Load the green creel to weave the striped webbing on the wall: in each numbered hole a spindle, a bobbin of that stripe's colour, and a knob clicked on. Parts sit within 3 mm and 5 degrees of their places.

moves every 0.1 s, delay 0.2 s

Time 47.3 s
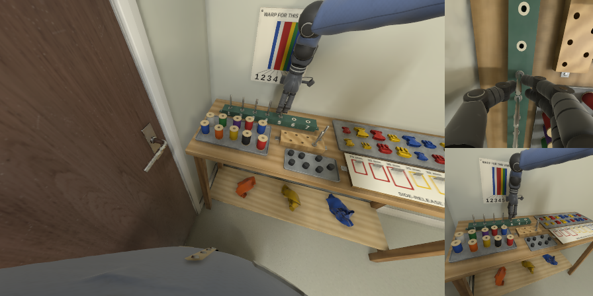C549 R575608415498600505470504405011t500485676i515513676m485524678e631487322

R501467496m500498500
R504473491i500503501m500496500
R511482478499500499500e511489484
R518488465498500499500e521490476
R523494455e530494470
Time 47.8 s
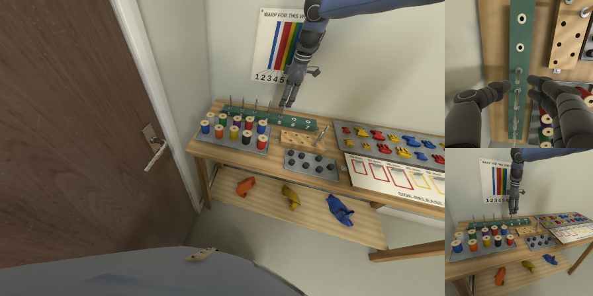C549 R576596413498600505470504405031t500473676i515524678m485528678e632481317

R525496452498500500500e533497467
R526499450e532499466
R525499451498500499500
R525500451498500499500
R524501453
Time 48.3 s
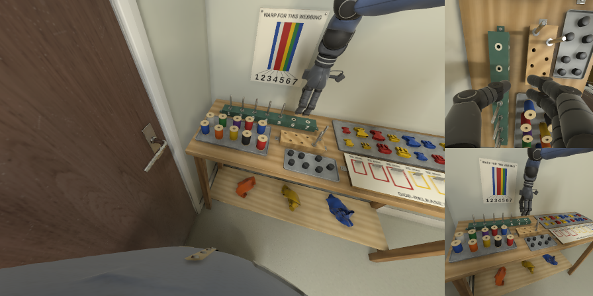C549 R588593391499600503470503405030t500473676i515525678m485526678e647476300

R521504459498500500500
R516505469498500499500
R508504483498500499500
hold
hold
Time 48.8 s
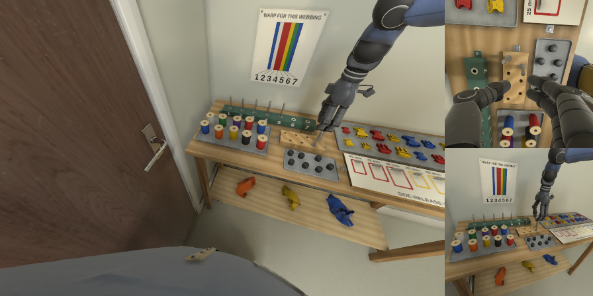C549 R600595369500600501470501405030t500473676i515525678m485526678e661479283

hold
R499512499t500503500i500497500m500496500e500505504
R499524499t500504499i500496499m500496499
R499528499t500517494i500486495m500486495
R499524499t500503499i500497499m500496499
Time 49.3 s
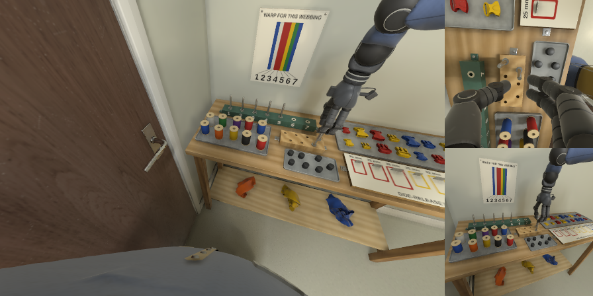C549 R601597368500600500470500405029t500473676i515525678m485525678e662479283

R498518499t500514495i500488496m500488496
R498512499t500493504i500506503m500505503
hold
R499500499t500490504
Rt500496501
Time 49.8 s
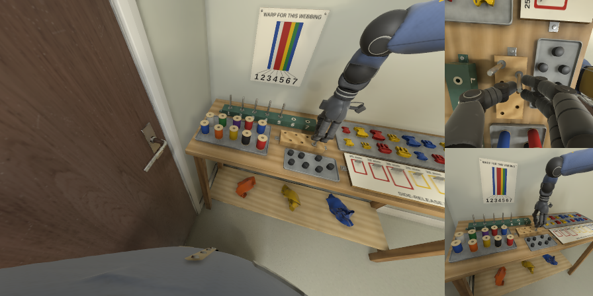C549 R601609368500600500470500405005t500486673i515514675m485514675e663485287

R499499499
Rt500513499i500489500m500501500
Ri500483496
hold
Ri500490496
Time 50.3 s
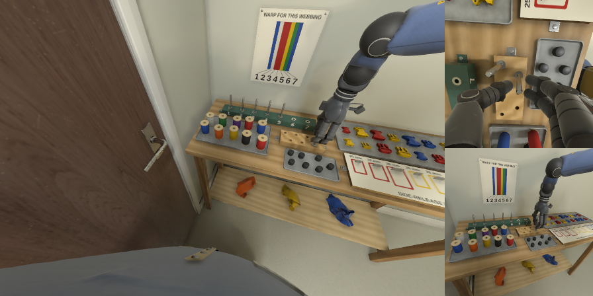C549 R601610367500600500470500405019t500479676i515520678m485521678e663485287

Rt500507499i500485493
Rt500510497i500480489
Rt500513496i500476487
Rt500515494i500474486
Rt500517492i500474485
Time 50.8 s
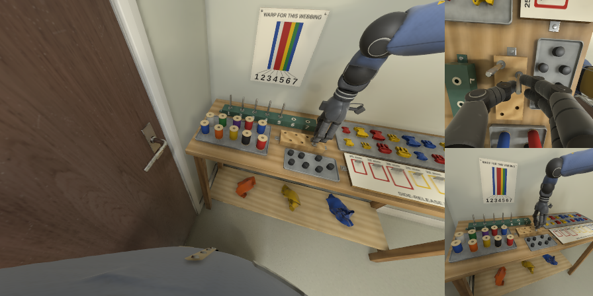C549 R601610367500600500470500405006t500487677i515510676m485522678e663485287

Rt500519490
hold
hold
R498484499e498493497
R498471501e496485493
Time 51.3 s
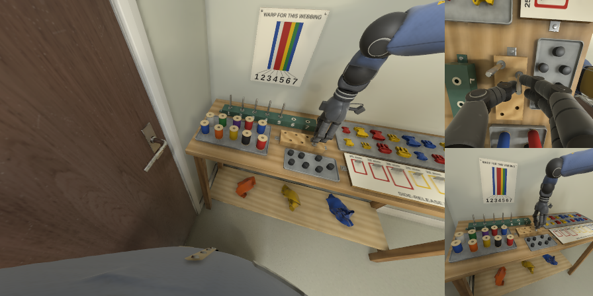C549 R601610367500600500470500405004t500488677i515509676m485522678e663486287

R497469505
R496476513
R492484529
R489490543501500500500
R487494551502500500500e476500533
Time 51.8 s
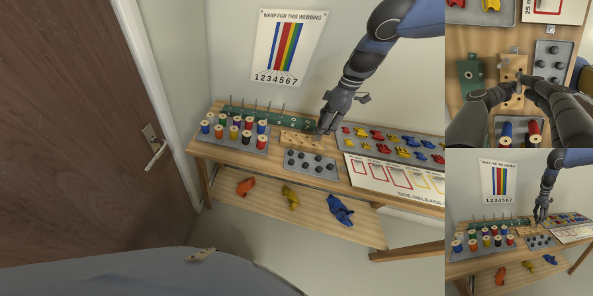C549 R601600370500600500470500405004t500489676i515509676m485522678e661480286

R487496552e474501534
R486497552502500501500e473504535
R486499551503500501500e474508534
R489502542e479509528
R492504531
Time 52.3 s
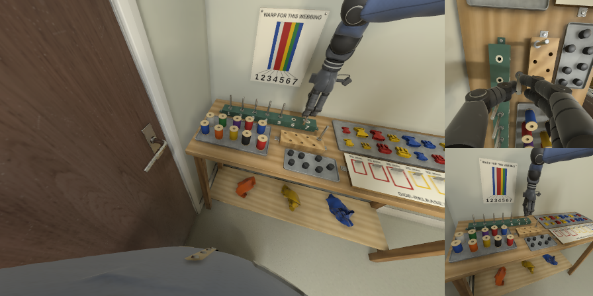C549 R595597396499600501470501405004t500489676i515509676m485522678e647479302

R495502516
hold
R499498499
hold
R499500499501500500500
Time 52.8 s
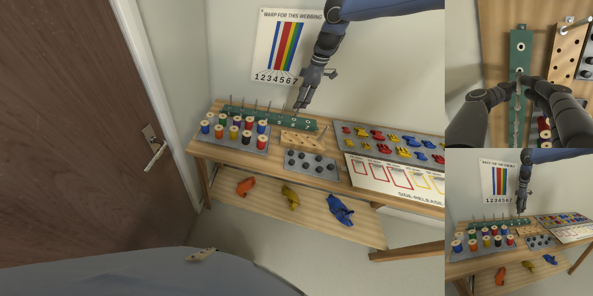C549 R591598410498600503470502405004t500489676i515509676m485522678e640481311

R498503500
R498505499499500499500
R499506499
R499506499
R499505499
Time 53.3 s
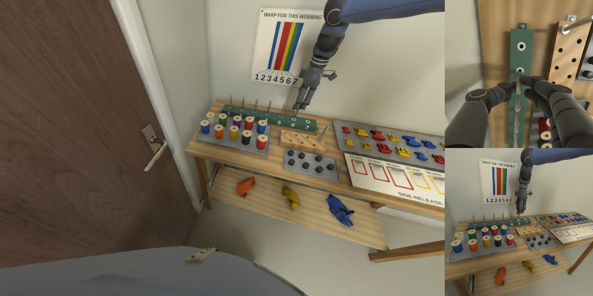C549 R591600410499600503470503405004t500489676i515509676m485522678e640482312

R498503499
R498502499
R499502499
hold
hold
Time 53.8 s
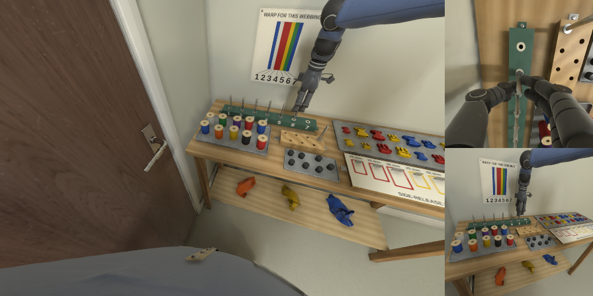C549 R591603410499600503470502405004t500489676i515509676m485522678e640484313

hold
R498507499t500501500i500497499
R498514499t500499500i500499500
R499512500t500499500i500501500m500502500
R499502500t500498499i500502499m500503500
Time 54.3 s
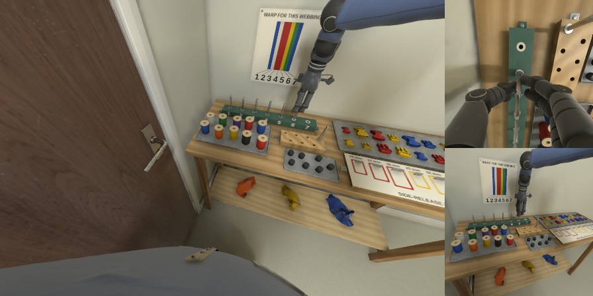C549 R592605410499600503470503405005t500488677i515510676m485522678e640485314

Rt500497499i500503499m500505500
R498495498t500489499i500509500m500508500
R499483499t500487500i500512501m500507500
R499471499t500490500i500510502m500503500e495486495
R500468497m500498500e496484493
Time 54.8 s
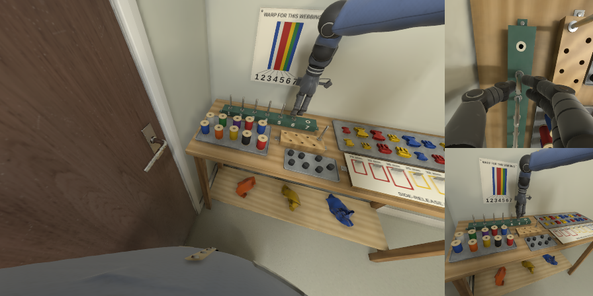C549 R591607410499600503470503405016t500482676i515515676m485526678e640487314

R502472493t500499500i500503501m500496500e500487491
R510481481499500500500m500496500
R517488468
R523494458
R525496454499500499500
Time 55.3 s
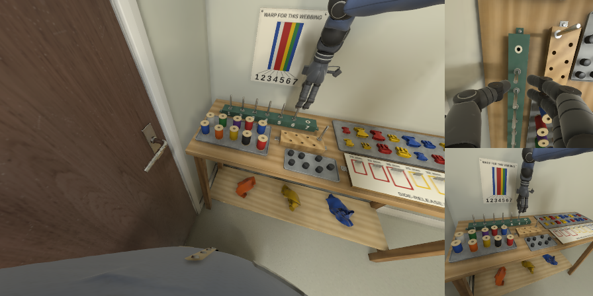C549 R594594406499600503470502405031t500473676i515525678m485527678e642479308

R525499453498500499500e527499466
R522501456e524500468
R519504463498500500500
R514505473498500500500
R507504485
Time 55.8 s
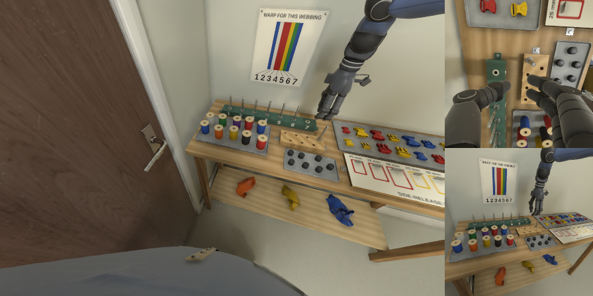C549 R606594383500600502470502405030t500473676i515525678m485526678e657478289

hold
hold
hold
R499512499t500504500i500497500m500496500
R499525499500501499500t500504499i500497499m500496499
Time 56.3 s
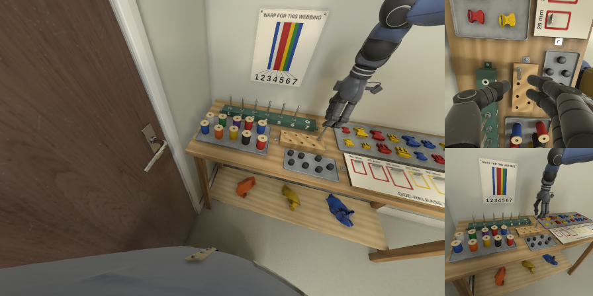C549 R610596376500600500470500405030t500473676i515525678m485526678e661479284

R499529499t500517494i500487496m500486496e503515510
R498523500t500504499i500497499m500496499e502512508
R498517499t500514495i500489497m500488496e503510505
R499511499t500493503i500505502m500505502
R499505499t500493503
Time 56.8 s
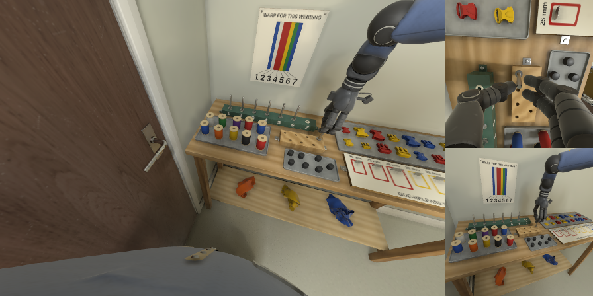C549 R610607376500600500469500405010t500484673i515517676m485516676e662484287

Rm500508503
hold
Ri500501501
Rt500504500i500493500
Rt500513499i500482496
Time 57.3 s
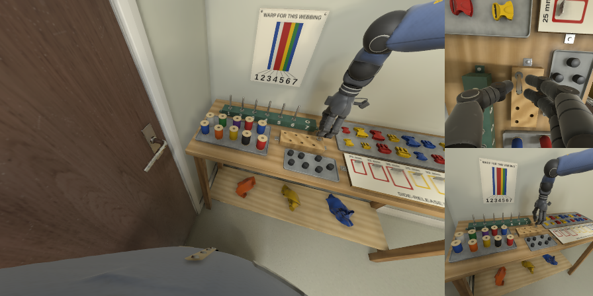C549 R610610376500600500469500405021t500477676i515521677m485521678e662486288

hold
hold
Rt500508499i500490496
Rt500511498i500484493
Rt500513496i500479490
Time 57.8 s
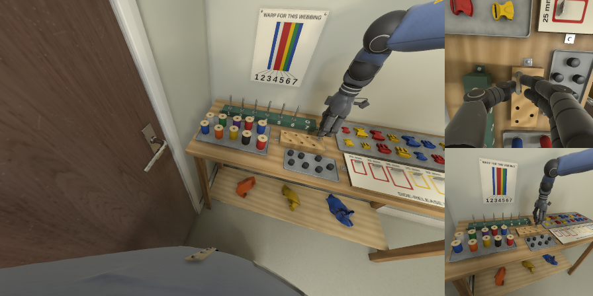C549 R610610376500600500469500405007t500486676i515510676m485521678e662486288

Rt500515494i500476487
Rt500516492i500474486
Rt500518490i500474485
hold
hold
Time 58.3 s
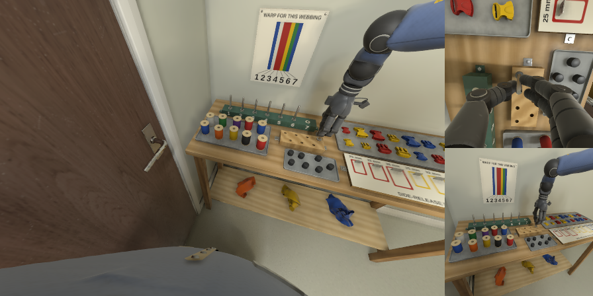C549 R610610376500600500469500405005t500488677i515510676m485521678e663486288

hold
R499485499
R498472500
R498469504
R497474510
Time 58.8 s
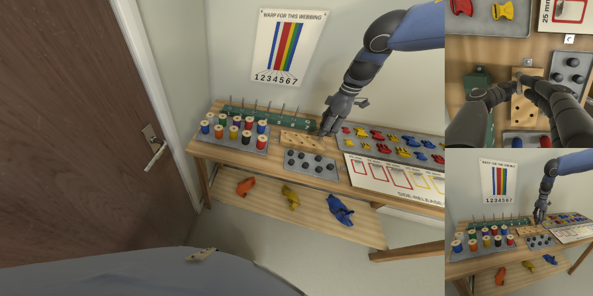C549 R610608376500600500469500405004t500489676i515510676m485521678e662485287

R496483525501500501500e487494513
R495489540e481497524
R495494548502499500500e478502532
R494498549502499500500e479506532
R495501540502500501500e483508527
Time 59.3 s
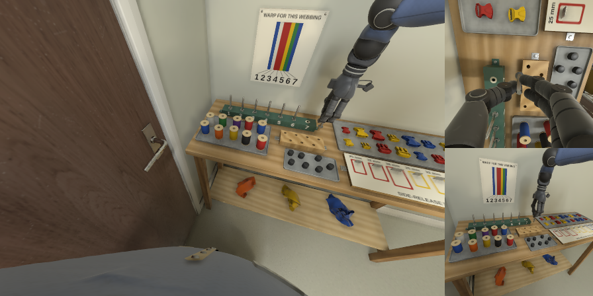C549 R609597386499600501469501405004t500489676i515510676m485521678e657480292

R496504528
R498502514502500500500
hold
hold
hold
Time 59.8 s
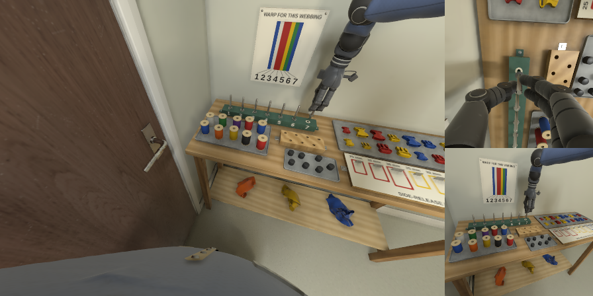C549 R608598405498600502469502405004t500489676i515510676m485521678e648482303

R498502500500500499500
R498506501499500498500
R498507500
R499505499
R500504498
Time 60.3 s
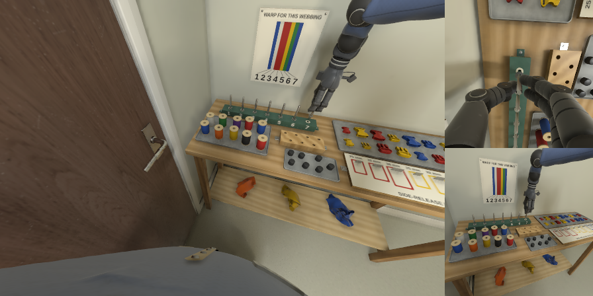C549 R608600405499600503470502405004t500489676i515510676m485521678e648483305

R499503499
R499503499
R498502500
hold
hold
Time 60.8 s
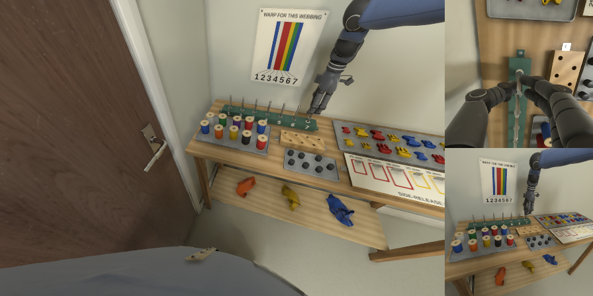C549 R608603405500600502470502405004t500489676i515510676m485521678e648484305

hold
R499507499t500501500i500497499
R499515499499500500500t500499500i500499500
R499512499t500499500i500501500m500502500
Rt500498499i500502499m500503500
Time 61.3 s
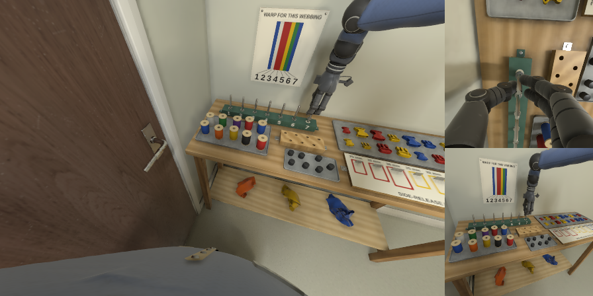C549 R608604405500600503470502405005t500488677i515510676m485521678e648485306

R499497499t500497499i500503499m500505500
R498494498t500489499i500508500m500508500
R494483499t500480500i500518502m500515500
R488471499500499500500t500478500i500522502m500518500e492485498
R473467498500497500500m500512500e486481501
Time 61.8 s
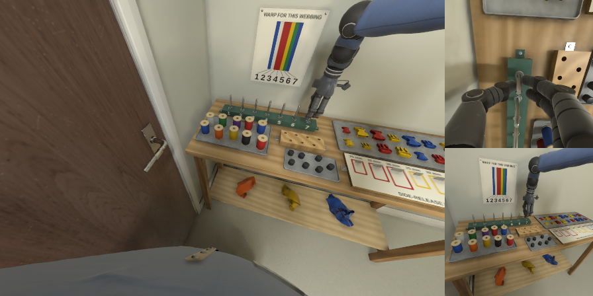C549 R608607405500600502470501405015t500482676i515514676m485526678e648487307

R458471496500495500500t500493500i500510501m500503500e481483506
R449480496500494499500m500497500
R445488495500493499500i500502500
R443495495499493500500
R443499494499493501500
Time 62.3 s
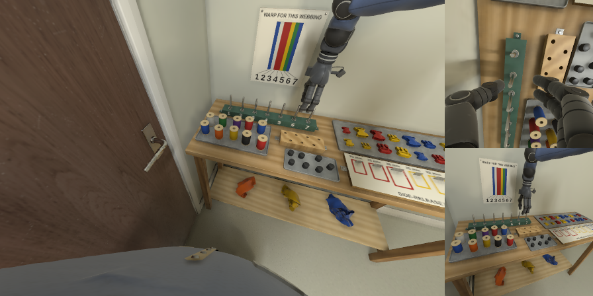C549 R592594404500600502476502403055t500461676i515536678m485540678e640478308

R442502494500493501500e475499519
R442504494500493500500
R442504495500492500500
R443505495500493501500
R443504495499493501500e469503521
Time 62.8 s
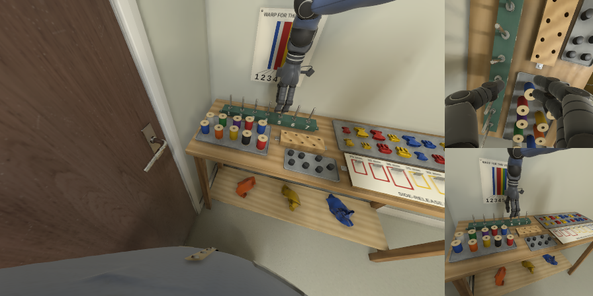C549 R562594401500600501489502401054t500461676i515537678m485538678e627475317

R443504495499493500500e466501520
R442504495500493500500e465502520
R443505494500493500500e466504519
R443505494500493501500e464505519
R443505495500493501500
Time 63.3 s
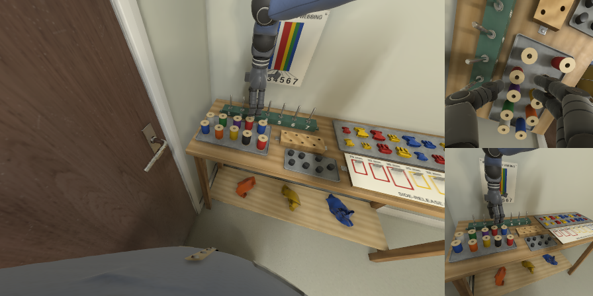C549 R532597399500600501502501400054t500461676i515537678m485538678e609475328

R443505495500493500500
R443505494500493500500
R443505494500493501500
R444506495500493501500e457507513
R451508496500494500500
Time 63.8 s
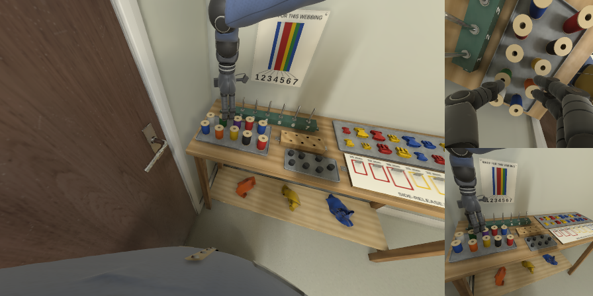C549 R503601396501600500515500401054t500461676i515537678m485538678e588478337

R460508496500495500500
R477505497
hold
hold
hold
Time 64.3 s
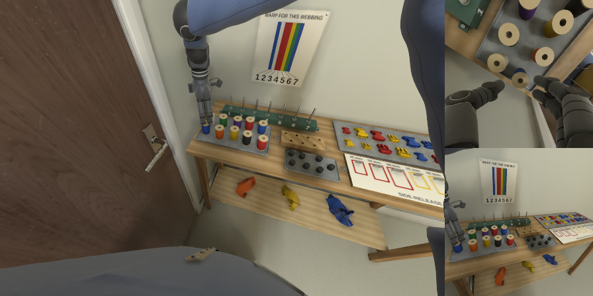C549 R480605395501600499524499403054t500461676i515537678m485538678e570480342

hold
hold
R500508498t500505500i500495500m500495500
R501517497
R500519498i500495500m500494500
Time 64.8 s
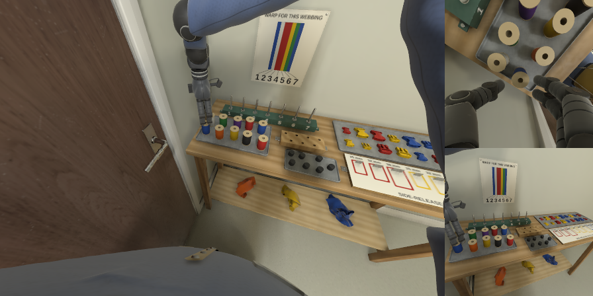C549 R480605395500600500524500403054t500461676i515537678m485538678e570481342

R500515499t500505500i500495500m500494500
R499511499i500495500m500494500
R499507499t500504500i500495500m500494500
R499504499t500504500i500495500m500494500
Rt500504500i500495500m500494500
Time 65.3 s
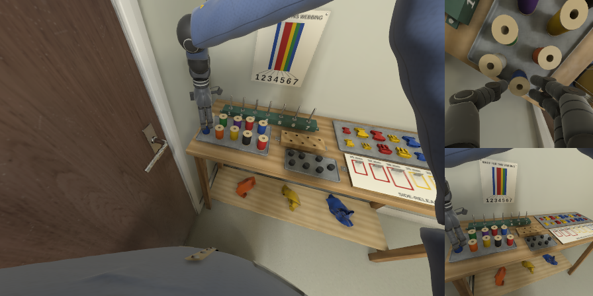C549 R481613394500600500524500403039t500468676i515530678m485530678e570486345

Rt500500501i500499500m500499500
Rt500509497i500494498m500493497
Rt500518494i500488496m500487495
R499497499t500525490i500482494m500482493
R499484500t500523491
R500469501t500523491i500482494m500481494e500483491
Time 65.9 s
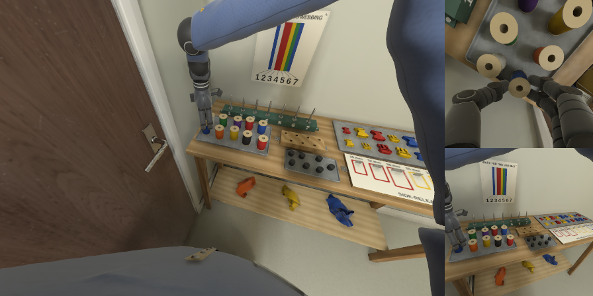C549 R481614394500600500524500403031t500472676i515526678m485525678e570487345

R504458505500502500500e501477487
R509455511500505500500
R517460521500509500500
R524470530500512500500
R529479537500514500500
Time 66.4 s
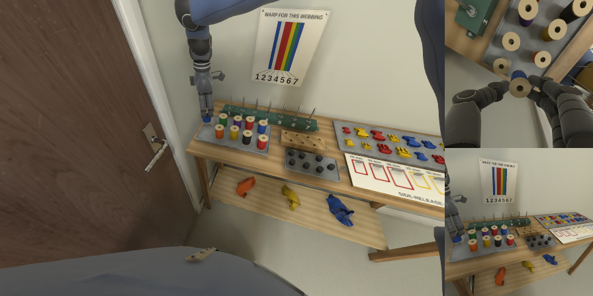C549 R484596398500600500519500402030t500473676i515526678m485525678e572477340

R530483539500515499500
R530485539500516499500
R530485539500516499500e496503503
R531486539500515499500e494504503
R530487538501515499500
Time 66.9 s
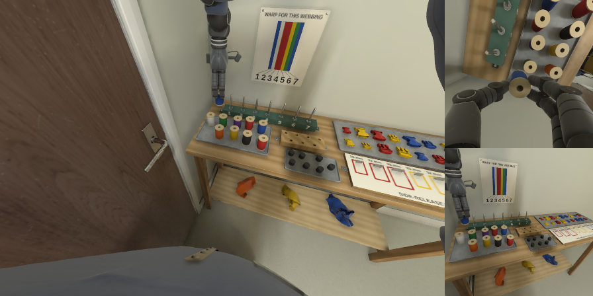C549 R499586418499600499492499400030t500473676i515526678m485525678e575476339

R524492532501513499500
R518496523501510499500
R509498512
R502498503
hold
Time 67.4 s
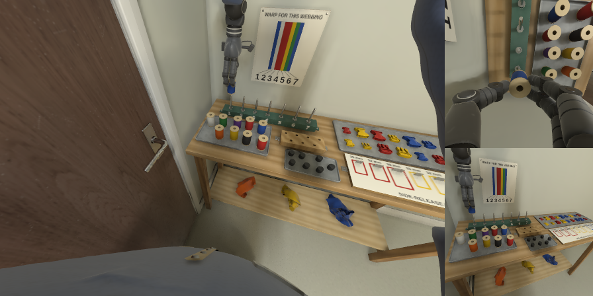C549 R513582434500600499470499405030t500473676i515526678m485525678e572479341

hold
hold
hold
R499500499
R498500499
hold
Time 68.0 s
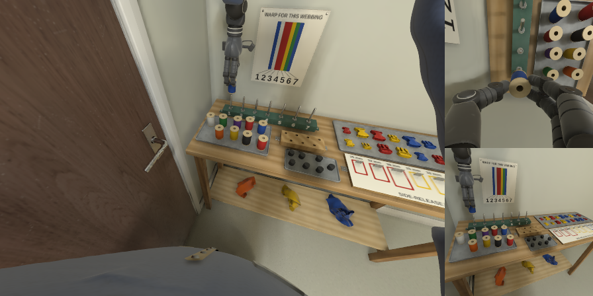C549 R513582435500600500470500405030t500473676i515526678m485525678e572479341

hold
hold
R499502499499500501500
R499505500
R499506500499500500500
R499506499
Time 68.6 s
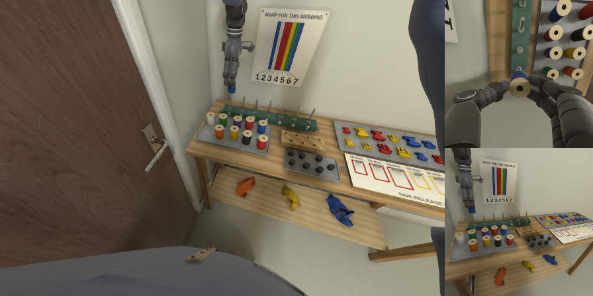C549 R513583435499600499470499405030t500473676i515526678m485525678e572480341

R499506499
R499509499
R499515499
R499522499
R499528499
